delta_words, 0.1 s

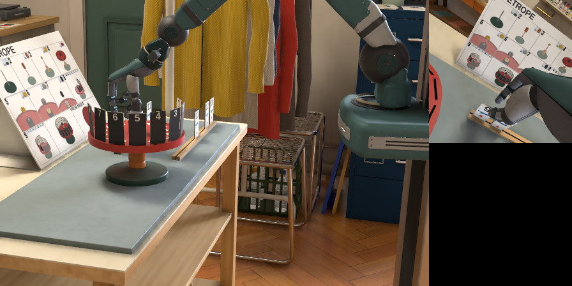R -218 430 1708, -6 98 -17, -95 0 32, 5, tips 15 32 125, 15 61 126, 7 44 74. Camera 541, 1 28 96, 100 -2 0

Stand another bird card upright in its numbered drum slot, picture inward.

R down 17 tipaway 0t500500500i500500500m500500500
